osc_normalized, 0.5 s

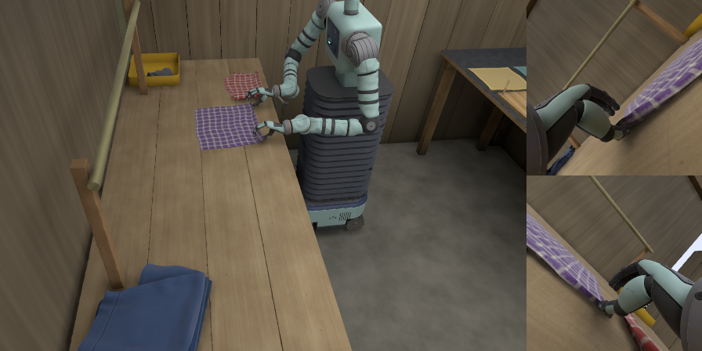R 461 -4 833, 72 0 -70, 70 -1 72, 30, tips 13 18 105, 17 61 105, 4 61 105. L 467 281 830, 71 0 -70, -70 -1 -71, 30, tips 13 -18 104, 18 -61 105, 3 -61 105. Base. Camera 711 1752 1893, -14 -74 -66, -99 15 4

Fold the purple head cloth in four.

[-0.012, -0.004, 0.000, 0.000, 0.000, 0.000, 0.26, 0.000, 0.000, 0.000, 0.000, 0.000, 0.000, 0.000, 0.000, 0.000, -0.008, -0.003, -0.001, 0.000, 0.000, 0.000, 0.23, 0.000, 0.000, 0.000, 0.000, 0.000, 0.000, 0.000, 0.000, 0.000, 0.000, 0.000, 0.000]
